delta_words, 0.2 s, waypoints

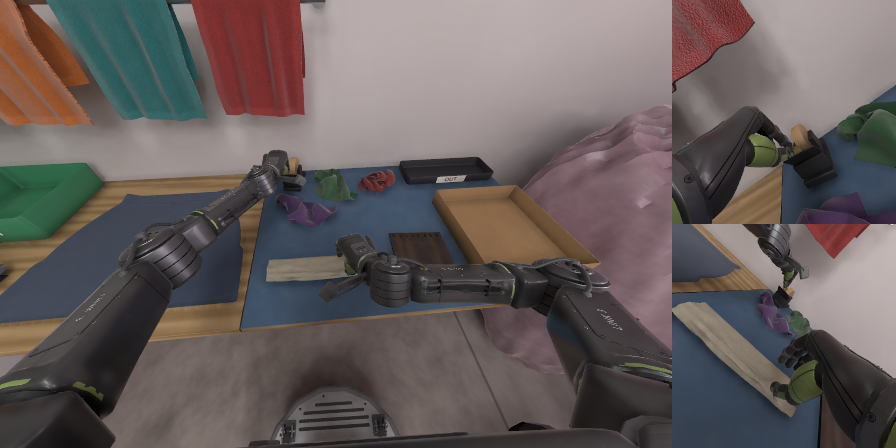R 23 492 335, -11 95 29, -31 -31 90, 31, tips 15 23 125, 21 70 125, 4 70 126, -13 71 122, -27 73 109. L -177 447 697, 2 78 62, -3 62 -78, 0, tips 15 -40 126, 18 -52 126, 6 -44 71, -9 -40 63, -21 -39 57. Base. Head -3 46. Camera 1344, 0 72 69, 100 0 0

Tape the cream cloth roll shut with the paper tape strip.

R right 0 tipaway 0 open 1t500500500i500500500m500500500r500500500l500500500 L up 3 away 3 ccw 1t502475490i503522490m500500498r500500498l501500498 B500500500
